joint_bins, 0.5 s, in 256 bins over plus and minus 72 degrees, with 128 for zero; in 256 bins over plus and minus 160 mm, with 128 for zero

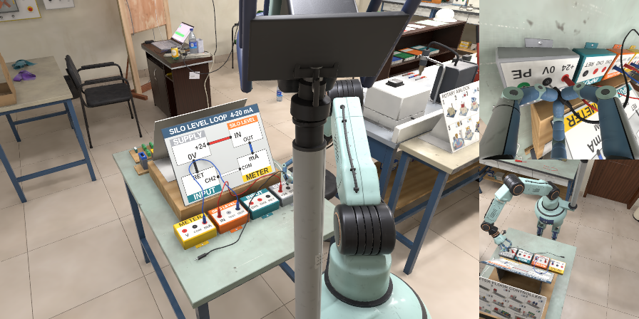R joints 35 47 88 44 59 -133, 489 -193 79, 19 53 -83, 33 76 56, 9, tips 0 -11 132, 12 5 132, -12 6 132. Torso joints 290. Base. Camera -372 534 907, 73 -42 -54, -52 -86 -2

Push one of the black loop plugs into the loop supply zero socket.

128 130 127 128 127 127 0 128 128 128 128 128 128 128 128 128 128 128 128 128
